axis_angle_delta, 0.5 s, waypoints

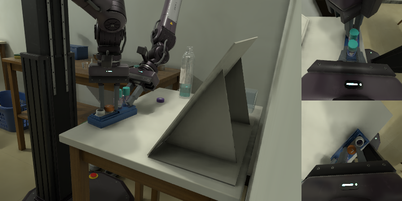R 257 -81 50, 0 0 -100, -74 -67 0, 29. L 264 -7 47, -8 -78 -61, -99 10 0, 26. Base. Camera 691 -599 289, -47 83 -31, 86 51 5

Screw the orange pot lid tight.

right position: 0.0 0.0 0.0; rotation: 0.00 0.01 -1.00 6.1; gripper: 0.0
left position: 0.0 0.0 0.0; gripper: 0.1
base: 0.0 0.0 0.0
